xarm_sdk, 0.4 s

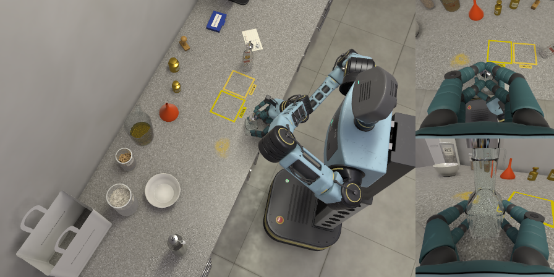R 409 -108 955, 91 37 -21, 37 -93 0, 48, tips 19 -31 130, 19 33 131, -19 33 131, -19 -32 131. L 390 -105 1120, 67 -8 -74, -12 -99 0, 0, tips 19 7 131, 19 -6 130, -19 -6 130, -19 8 130. Camera 390 652 2669, 11 -36 -93, -97 -25 -2
right.set_servo_cartesian([409.2, -108.4, 954.5, 179.8, -78.0, 22.2])
right.set_gripper_position(365)
right.move_thumb(18.9, -31.3, 130.2)
right.move_index(18.6, 32.8, 130.9)
right.move_middle(-18.6, 32.9, 131.0)
right.move_ring(-18.6, -31.5, 130.5)
left.set_servo_cartesian([389.5, -104.7, 1120.0, -179.8, -42.1, -7.2])
left.set_gripper_position(0)
left.move_thumb(18.5, 7.3, 130.6)
left.move_index(18.6, -5.6, 130.5)
left.move_middle(-18.6, -6.1, 129.7)
left.move_ring(-18.6, 8.5, 129.8)

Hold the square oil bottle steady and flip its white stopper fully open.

right.set_servo_cartesian([409.4, -108.3, 954.2, 180.4, -77.9, 21.6])
right.set_gripper_position(253)
right.move_thumb(18.8, -5.3, 122.2)
right.move_index(18.6, -9.8, 113.0)
right.move_middle(-18.6, -8.6, 113.2)
right.move_ring(-18.6, 9.1, 113.0)
left.set_servo_cartesian([405.1, -105.9, 1163.2, -179.8, -42.1, -7.2])
left.move_thumb(18.5, 5.6, 129.6)
left.move_index(18.6, -0.9, 128.5)
left.move_middle(-18.6, -4.9, 128.6)
left.move_ring(-18.6, 7.0, 129.2)
